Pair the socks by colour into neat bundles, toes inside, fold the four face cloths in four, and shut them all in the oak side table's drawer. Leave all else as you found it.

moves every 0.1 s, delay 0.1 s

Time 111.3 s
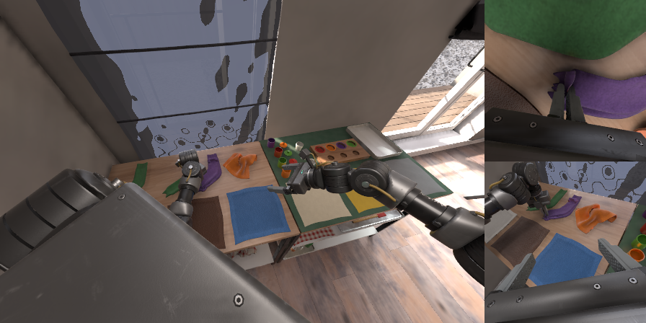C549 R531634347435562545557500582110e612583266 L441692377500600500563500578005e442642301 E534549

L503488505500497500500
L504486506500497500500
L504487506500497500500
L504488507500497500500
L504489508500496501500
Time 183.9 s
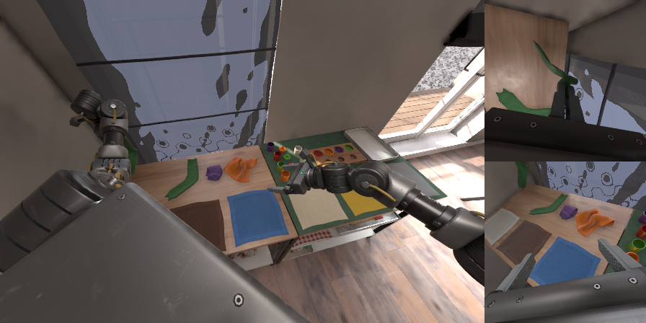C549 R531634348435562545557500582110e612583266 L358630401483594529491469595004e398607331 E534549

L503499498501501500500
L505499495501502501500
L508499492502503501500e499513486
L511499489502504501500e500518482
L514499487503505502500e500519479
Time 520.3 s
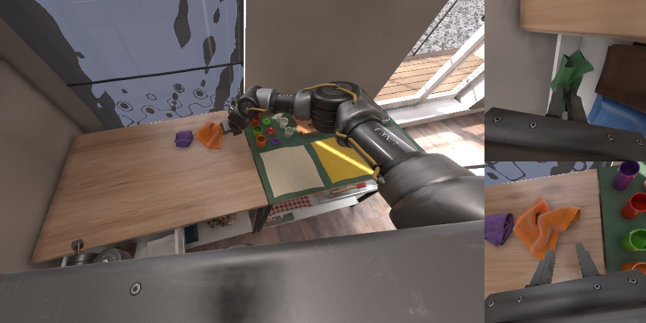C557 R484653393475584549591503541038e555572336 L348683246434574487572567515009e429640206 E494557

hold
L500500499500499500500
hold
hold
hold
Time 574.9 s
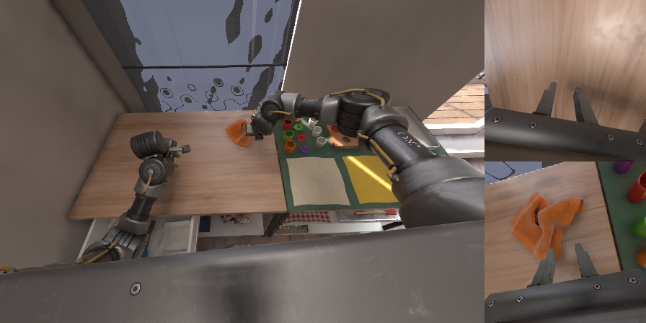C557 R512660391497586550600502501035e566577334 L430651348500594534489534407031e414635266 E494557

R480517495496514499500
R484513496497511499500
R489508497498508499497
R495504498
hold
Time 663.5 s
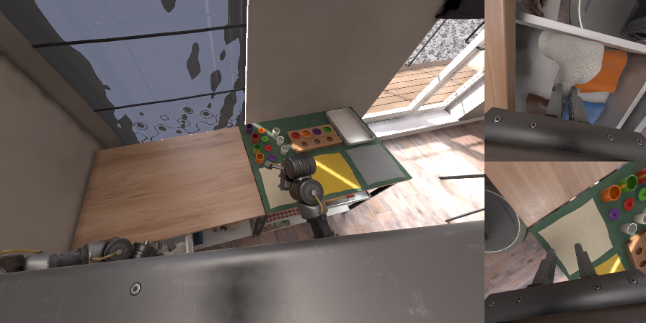C557 R539667332495597524510477597033e566643252 L411720263500600500522500402012e361610246 E494557

L511471501
L513467502
L514466503500499500500
L515466504e500496516
L516468505500500500500e504499520
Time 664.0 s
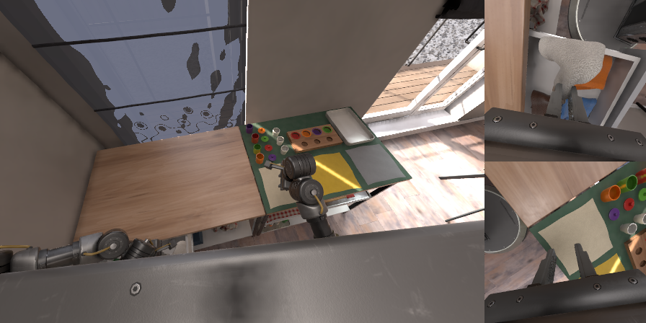C557 R539667332495597524510477597033e566643252 L417705264500600500523500403012e359607249 E494557

L517468507501500500500e508501524
L517468509502500501500
L517467512502500501500e518502542
L518468516502500501500e523496557
L518469519502500501500e529485572
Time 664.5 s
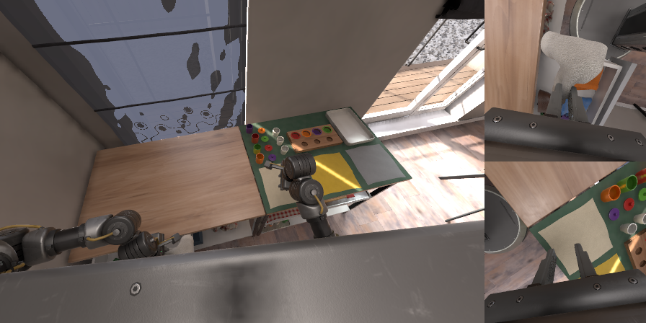C557 R539667332495597524510477597033e566643252 L426688268500600504523503403012e366607267 E494557

L518470521502500501500e535473581
L516472522502500501500e539465577
L516475522502500502500e541464569
L517479522e541465556
L517482522501500501500e537465545
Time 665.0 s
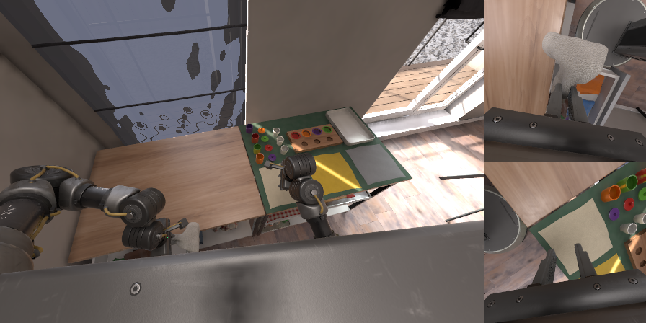C557 R539667332495597524510477597033e566643251 L434674279498600508523508403012e385591302 E494557

L517483524e533462537
L517485526502500500500e530461532
L517486529e528459526
L517486531501500500500e522462520
L517487533501500500500e516470513
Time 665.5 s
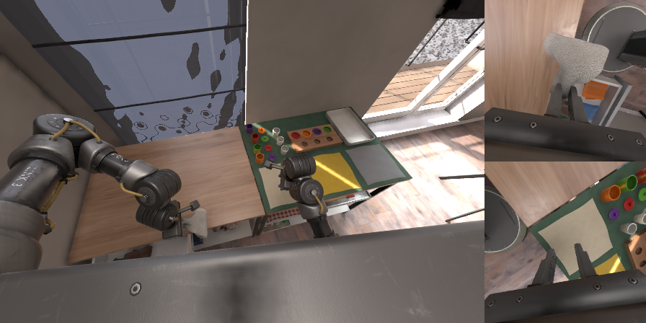C557 R539667332495597524510477597033e566643252 L443666292497599511523511403012e399572318 E494557

L516489534502500500500
L515491534
L514493532502500500500
L512495528
L509497522
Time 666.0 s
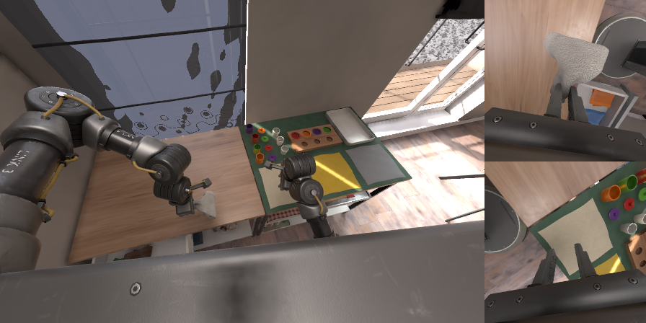C557 R539667332495597524510477597033e566643252 L451661309497599513523513404012e404564321 E494557

L506499514
L503500507501500500500
hold
hold
hold
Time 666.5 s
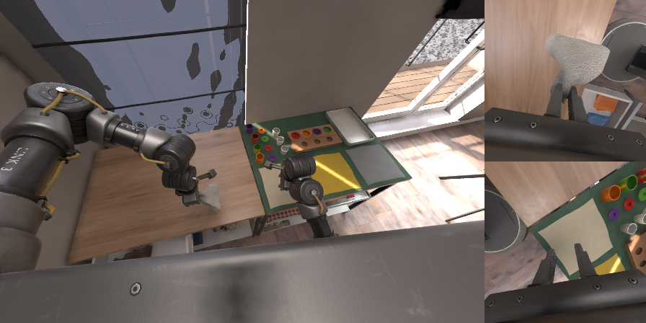C557 R539667332495597524510477597033e566643252 L453661314497599514523514404012e404563321 E494557

hold
hold
hold
hold
hold
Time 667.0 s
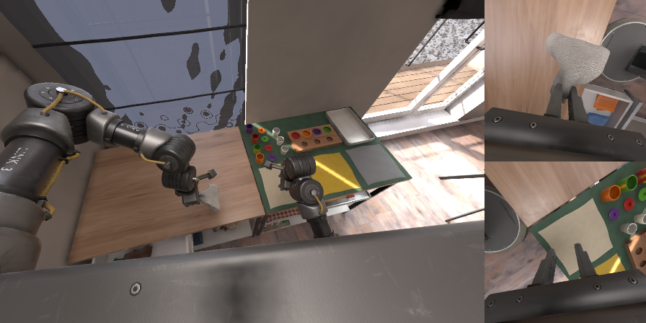C557 R539667332495597524510477597033e566643252 L453661314497599514523514404012e404563321 E494557

hold
hold
L497503500
L493507501499500500500
L489513501
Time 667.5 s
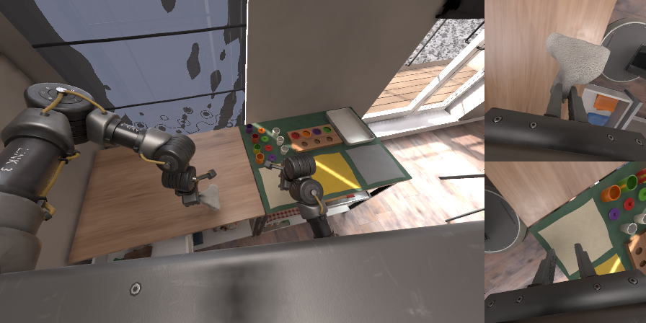C557 R539667332494597524510477597033e565643252 L452661314497599514523514404012e403564321 E494557

L485517501498501500500
L481522501498501499500
L477526501497500499500e475514486
L476527501497500499500e476513486
L475527500497500499500
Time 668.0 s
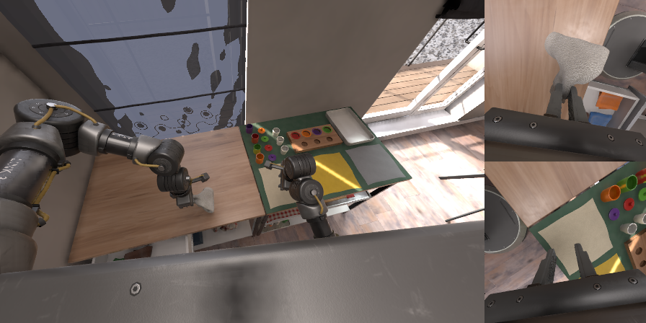C557 R539667332495597524510477597033e566644252 L443672315497600509522509403012e392571315 E494557

L476527499498500499500
L475527498498500499500
L475526498498500499500
L475526498498500500500
L475527497498500500500
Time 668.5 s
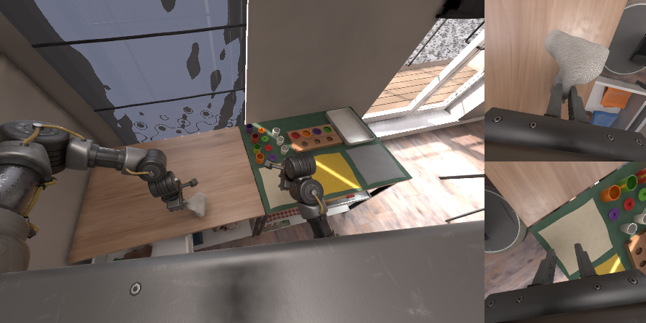C557 R539666332495597524510477597033e566643252 L431686314499600505522505403012e382579307 E494557

L475526497498500499500
L474525497498500499500e485514482
L474525495e487516481
L474525494499500500500
L474524494499500500500
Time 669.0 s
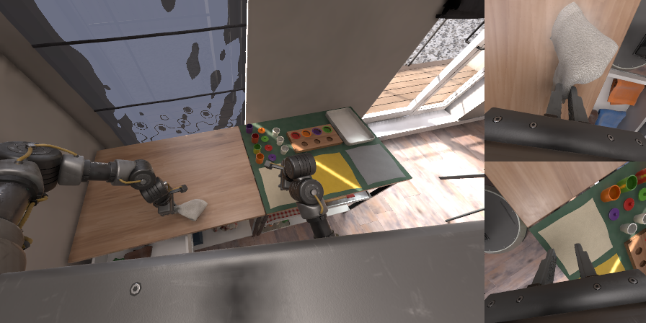C557 R539667332495597524510477597033e566643252 L417700313499600501522501403012e375586298 E494557

L473523493
L473522493499500500500
L475519493
L479515495
L484511495
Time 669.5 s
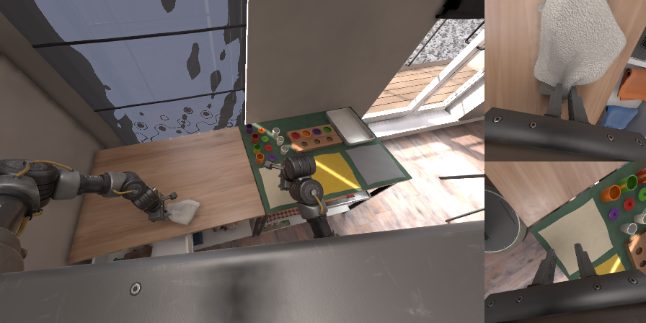C557 R539667332495597524510477597033e566643252 L404711309500600499522500403012e372591292 E494557

L489507497
hold
L499501499
hold
hold
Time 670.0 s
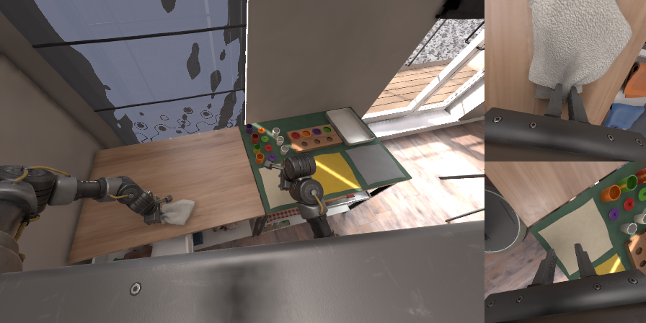C557 R539667332495597524510477597033e566643252 L400713308500600500522500403012e371592290 E494557

L501496500500500501500
L502490500499500503500
L504481501499500505500
L506474502498500506500
L508467503498500508500
L509464503497500510500
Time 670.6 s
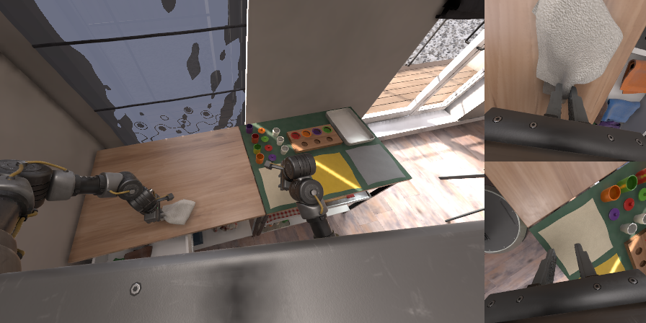C557 R539667332495597524510477597033e566643252 L402705309493600498523500403012e371586295 E494557

L510462502497500512500
L510463502497500512500
L510464503496500513500
L510466503496500515500e539487533
L510466503496500516500e547481537
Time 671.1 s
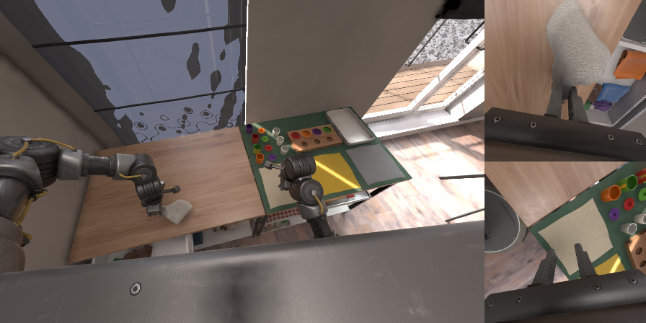C557 R539667332495597524510477597033e566644252 L407686310473596494523500403012e383579308 E494557

L510466503496500516500e552476536
L509465503496500516500e555472533
L508465501496500516500e557469529
L506465500496499515500e554469523
L504464501496499515500e553468518
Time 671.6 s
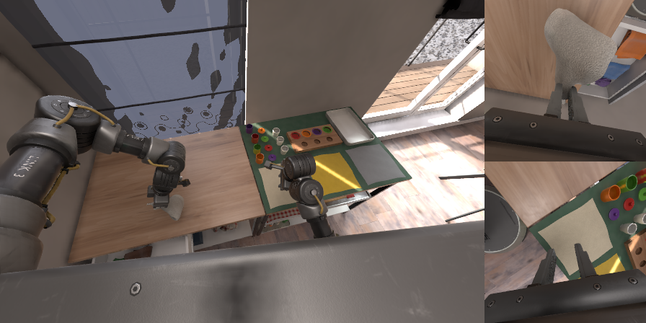C557 R539667332495597524510477597033e566643252 L411669311448585489522501402012e410565323 E494557

L502467501496500513500e545473512
L502471500496500511500e540477508
L501479499497500509500e528484504
L500486500499500506500e520488502
Re501500502 L500493500499500503500
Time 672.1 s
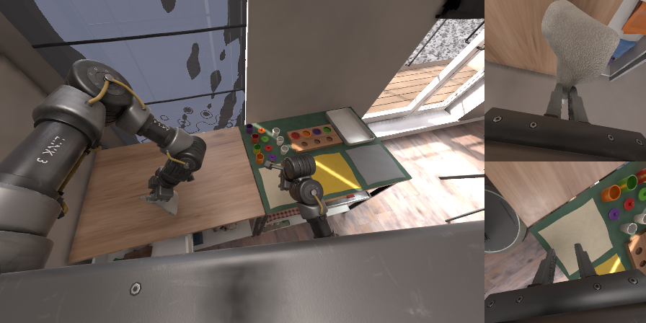C557 R539667332495597524510477597033e565643252 L412654311432572484522500403012e427554327 E494557

L500497500
hold
hold
hold
hold
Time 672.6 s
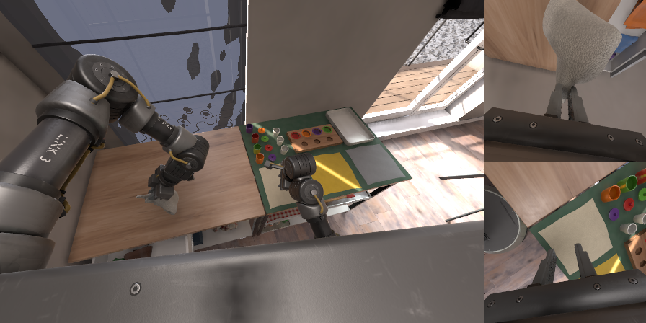C557 R539666332495597524510477597033e566643252 L412653311431571484522500403012e428553327 E494557

hold
hold
hold
hold
L500500500
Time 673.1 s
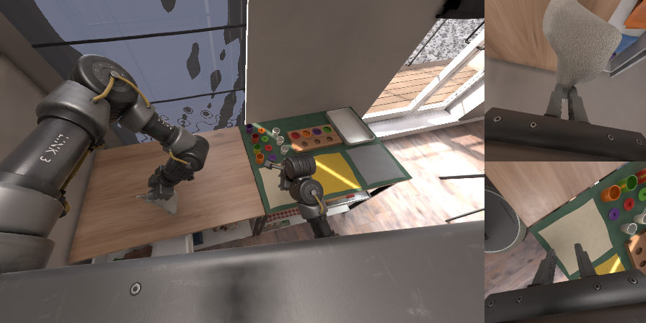C557 R539667332495597524510477597033e566643252 L412653311431571484522500403012e428554327 E494557

hold
hold
hold
hold
hold
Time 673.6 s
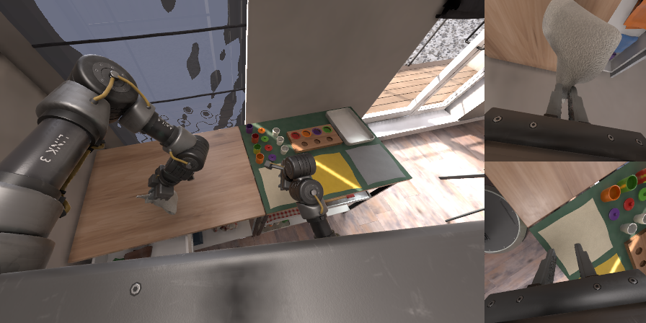C557 R539667332495597524510477597033e566643252 L412653312431571484522500403012e428554327 E494557

hold
hold
hold
hold
hold
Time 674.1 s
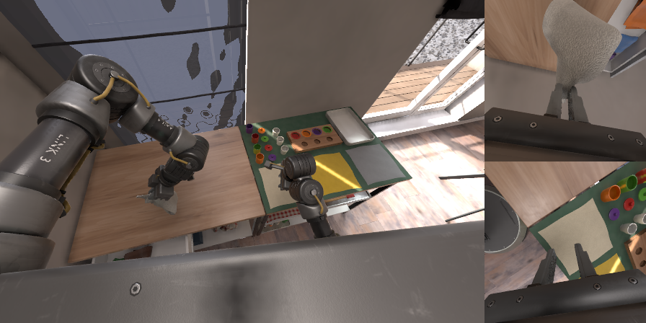C557 R539667332495597524510477597033e566643252 L412653312431571484522500403012e428554327 E494557

hold
L500504500501500498500
L499509500501500496500
L499516500502500494500
L498521500502500491500
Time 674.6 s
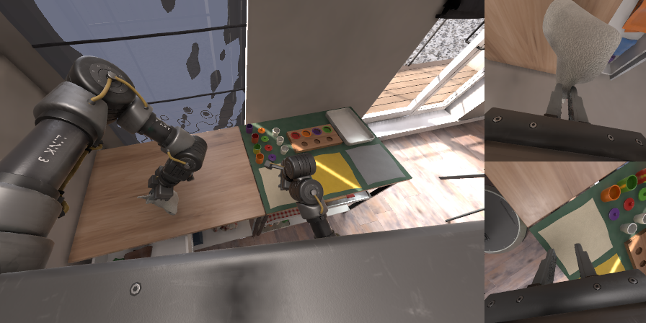C557 R539667332494597524510477597033e566643252 L412656312435574485522500403012e425555326 E494557

L497528500503500488500
L496532501504499486500
L496535501504499485500e453522488
L495536501504500485500e445529482
L493537501504500485500e444533476
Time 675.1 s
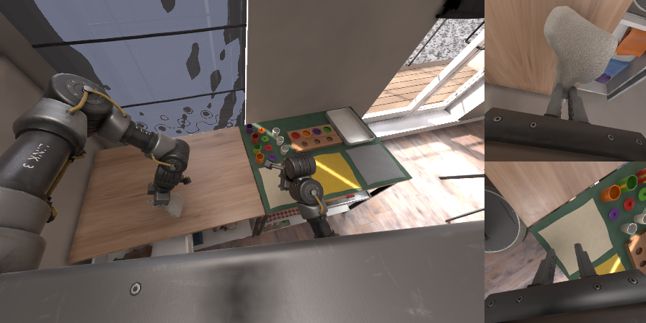C557 R539666332494597524510477597033e566643252 L410673312454588489523500403012e405564322 E494557

L493538501504500485500e446533471
L493539501504500485500e447533466
L492539502504501485500e452532463
L490539502504501485500e459526464
L488539502504500485500e464524464
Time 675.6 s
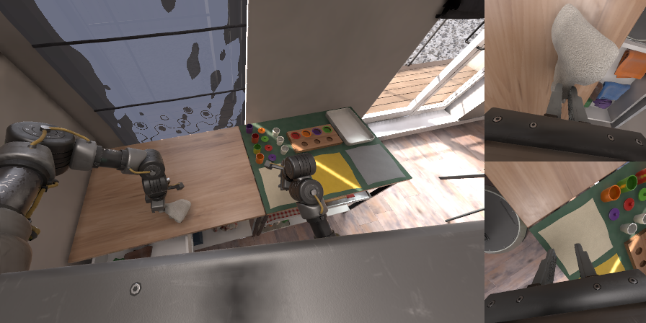C557 R539667332494597524510477597033e566643252 L406693313478597494523500403012e382580306 E494557

L487539501504500486500e470524465
L485536500503500488500e478521470
L485532499503500490500
L486527498502500492500
L490519499502501494500
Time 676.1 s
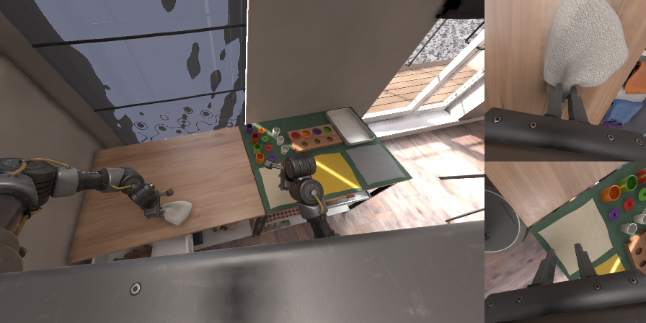C557 R539666332495597524510477597033e566643252 L399710313497600499523500403012e372590292 E494557

L493512499
L496506499501500498500
hold
L500501500
hold
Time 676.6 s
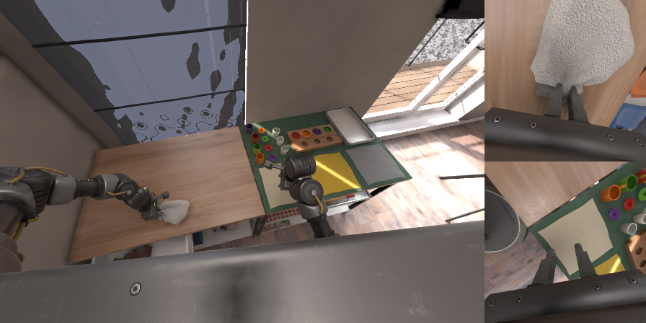C557 R539666332495597524510477597033e566643252 L397713313500600500523500403011e370592290 E494557

hold
L500501500500500500510
hold
L500500500500500500510
L501499500
hold
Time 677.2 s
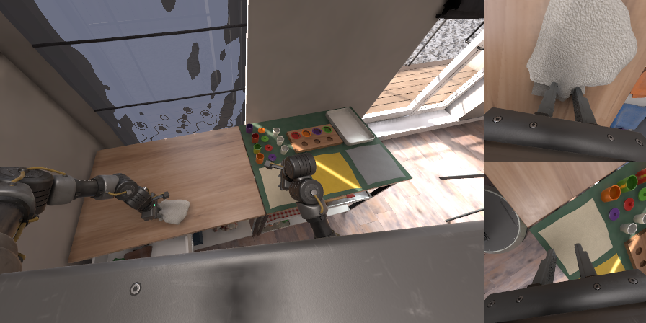C557 R539666332495597524510477597033e566643252 L397713313501600500523500403028e370592290 E494557

hold
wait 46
L500500500500500500513
hold
hold
hold
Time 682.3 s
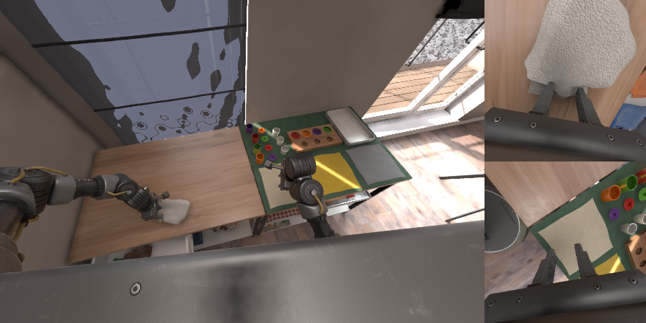C557 R539666332495597524510477597033e566643252 L397713313501600500523500403041e370592290 E494557

L500499500500500500514
hold
hold
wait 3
L500493499
L500484499499500501500
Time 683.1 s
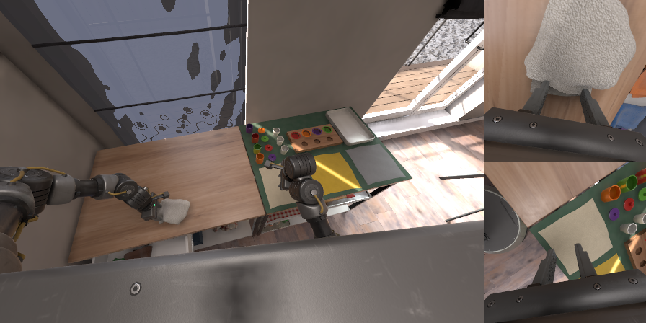C557 R539666332495597524510477597033e566643252 L397713313501600500523500403055e370591290 E494557

L500474500
L502468501
L506465502e490476503
L510466503e494477506
L511473503
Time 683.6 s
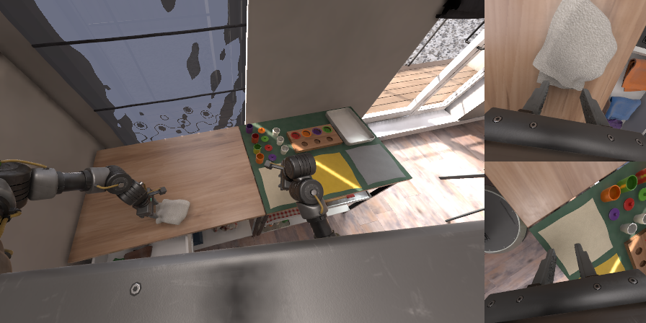C557 R539666332495597524510477597033e566643252 L398698313500600500523500403055e365581291 E494557

L510480502
L506490501
hold
hold
L501500503500498500500
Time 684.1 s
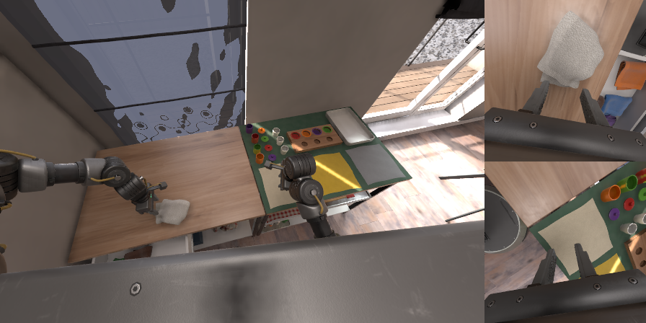C557 R539667332495597524510477597033e566643252 L401692314500600500523500403055e364578292 E494557

L502501505500495500494
L502504508500491500500
L501507511500487500489
L501511512500485500500
L501516512500483500495
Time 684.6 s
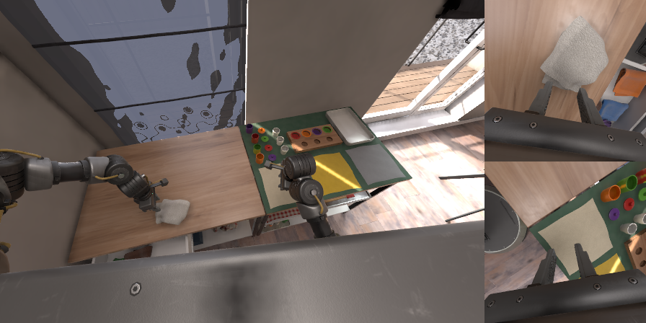C557 R539667332495597524510477597033e566643252 L402694318500600499537500407044e367581293 E494557

L500520512501483500500
L499523511501483500500
L500524510501487500500
L499524508500491500500
L499521506
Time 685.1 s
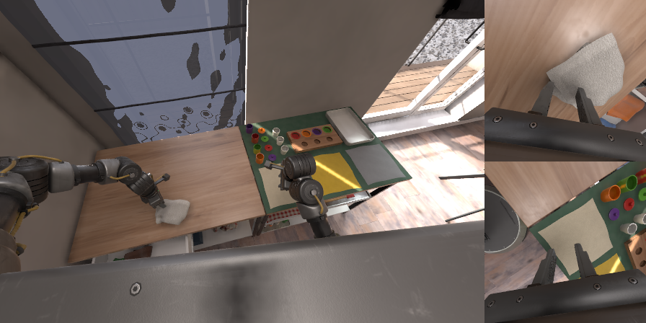C557 R539667332495597524510477597033e566643252 L402705323500600500560500420039e373590294 E494557

L499517503500498500497e510509503
L499509501
L500503500
hold
hold
hold
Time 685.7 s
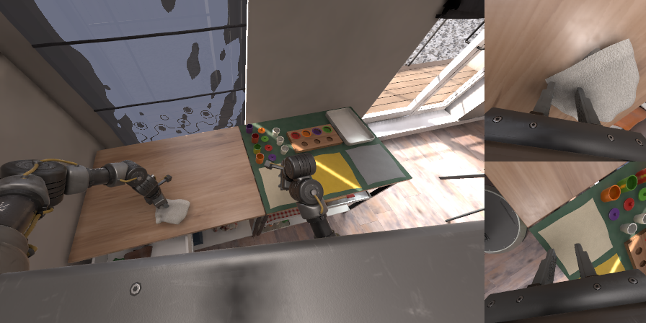C557 R539666332495597524510477597033e566643252 L402710324500600500563500422036e376592295 E494557

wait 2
L500501500499500499500
L500502500498500498503
L500504499496500497500
L500505499495500496500
L500505499496500496500
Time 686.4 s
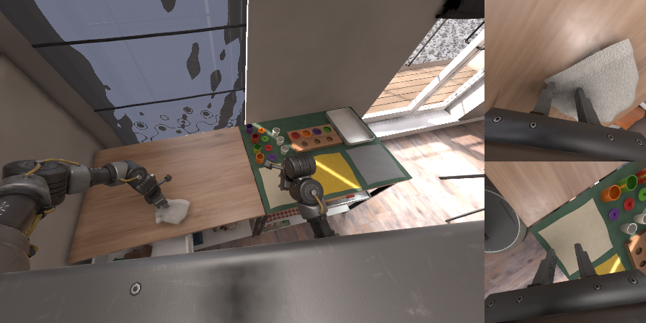C557 R539666332495597524510477597033e566643252 L402712324503600496562495422039e378594296 E494557

L500503500497500497500
hold
hold
hold
L500501500
L500502500
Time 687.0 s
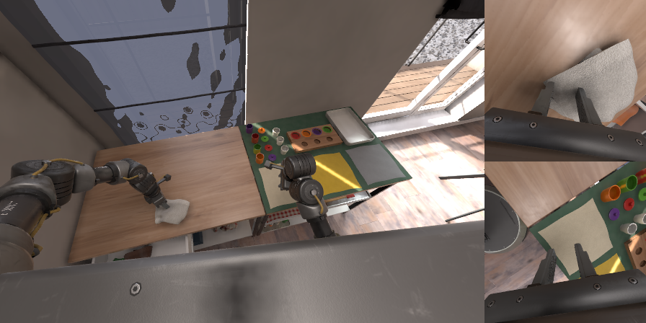C557 R539666332495597524510477597033e566643252 L402713324507599492562490422039e379594296 E494557

L500502499
hold
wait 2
L500502500
L500503500
L500503500
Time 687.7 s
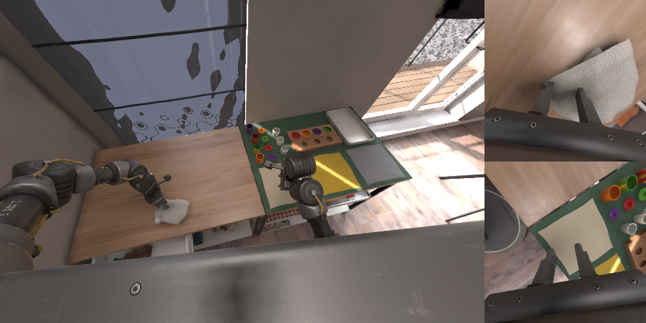C557 R539666332495597524510477597033e566643252 L402713324507599492562490422039e379595296 E494557

hold
hold
L499502500500500500495
hold
L499501500500500500494
hold
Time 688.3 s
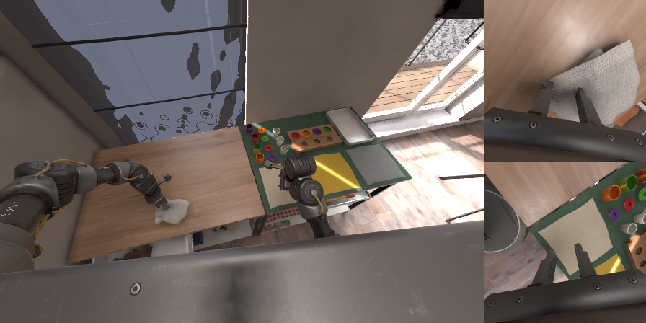C557 R539666332495597524510477597033e566643252 L402714324507599492562489422034e380595296 E494557

hold
hold
L499502500501500501497
L499502500501500501508
hold
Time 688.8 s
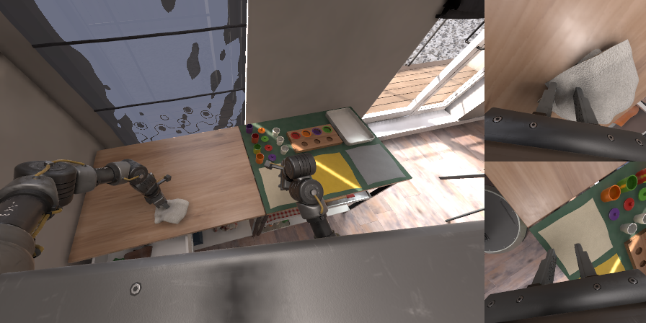C557 R539666332494597524510477597033e566643252 L402714324507599492562490422031e379595296 E494557

hold
L499501500500500500496
hold
hold
hold
L499502501500500501496
